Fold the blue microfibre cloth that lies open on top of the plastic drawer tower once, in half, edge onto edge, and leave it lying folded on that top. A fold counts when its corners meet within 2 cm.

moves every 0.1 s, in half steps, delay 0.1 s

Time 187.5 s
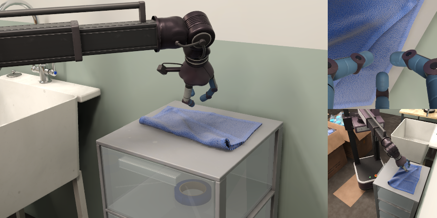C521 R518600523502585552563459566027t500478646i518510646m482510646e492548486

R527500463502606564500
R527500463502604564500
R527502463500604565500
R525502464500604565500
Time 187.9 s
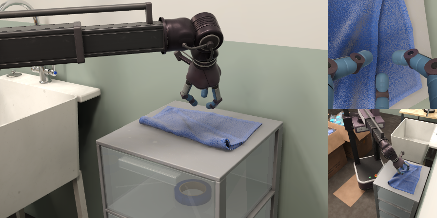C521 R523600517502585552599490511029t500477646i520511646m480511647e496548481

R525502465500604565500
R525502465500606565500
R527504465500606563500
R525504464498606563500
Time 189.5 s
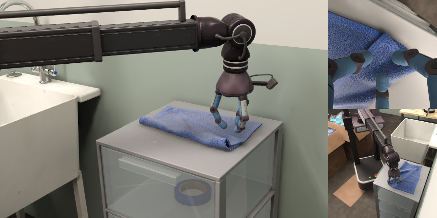C521 R539609494500600505434504425029t500477646i520511646m480511647e515548484

hold
hold
R499500498
hold
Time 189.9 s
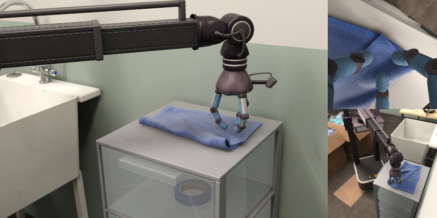C521 R539610494500600499434500425029t500477646i520511646m480511647e515548489

hold
hold
R500500500
R500500500
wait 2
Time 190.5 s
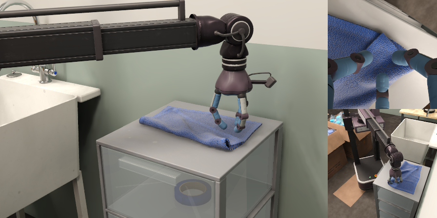C521 R539610494500600500434500425029t500477646i520511646m480511647e515548489

hold
R499504498
R499518498e500518500
R501536498e500534500
R501548498e502548499
R501548498e502548499
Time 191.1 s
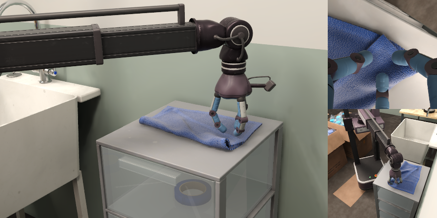C521 R539613494500600500434500425029t500477646i520511646m480511647e514551489

R501536498e501536502
hold
R502506499
hold
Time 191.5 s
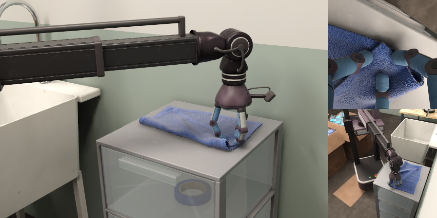C521 R539619494500600500434500425029t500477646i519511646m480511647e515557489

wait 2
Rt500504500i497498500m503498500
Rt500511496i486492493m514492493
Rt500522488i472484481m528484481
Rt500526484i468482475m532481474
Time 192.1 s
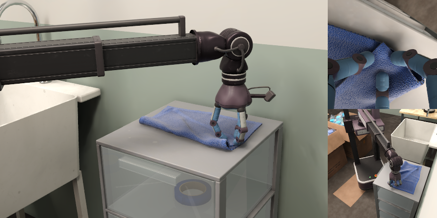C521 R539619494500600500434500425020t500482645i515509645m485509645e515557489

Rt500521486i473486478m528485477
Rt500521487i473487478
Rm528484477
Rt500520487
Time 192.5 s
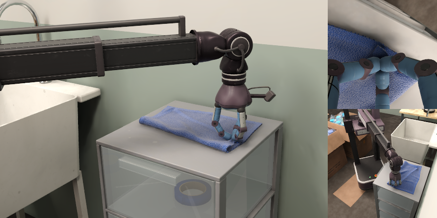C521 R539619494500600500434500425001t500491642i506500640m492505641e515557489

Rt500521486i474489478
Rm529483476
hold
Rt500522485i473489477m529483475
hold
hold
Rm530483475
hold
R501500498i473488476
R501500496m530483474
hold
Rt500523484
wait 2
R501500498514500492500
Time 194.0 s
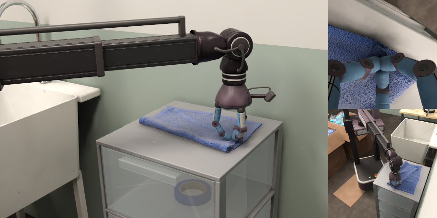C521 R539619494500600500434500425001t500491642i506499641m492505642e515557489

R499496496530500483500
R497486490546500472500
R497472488554500465500
R497456488560500462500
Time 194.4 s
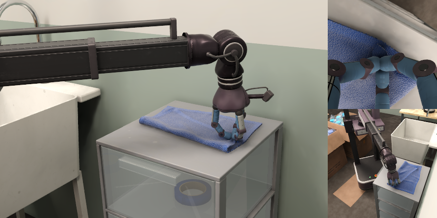C521 R539617494511598518435521426001t500491642i506499641m492505642e509557481

R497438490563498459500
R501422496562496457500
R507412504558494456500
R521416523546492459500
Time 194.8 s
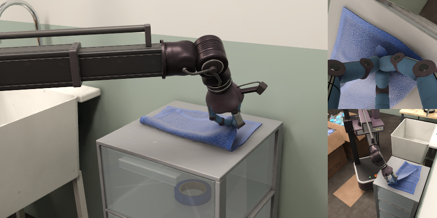C521 R540604494536576554449565443001t500490643i506499641m492505642e493557459

R535432542534490465500
R548472563508488479500
R554512576488488493500
R556546577471490508500
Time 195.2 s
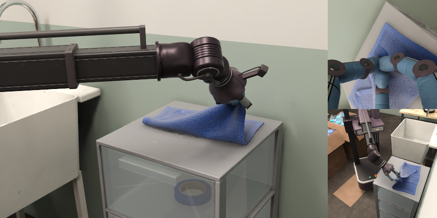C521 R546596502543563565464578449001t500490643i506499641m492504642e493557459

R553562574461494518500
R548566565457496523500
R542564559455498526500
R536554544459498524500
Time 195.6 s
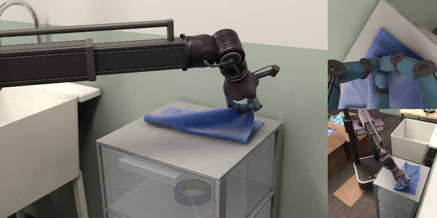C521 R555606515533580550459560432001t500490643i506499641m492505642e508557477

R525542530467500522500
R515524514479500514500
hold
hold
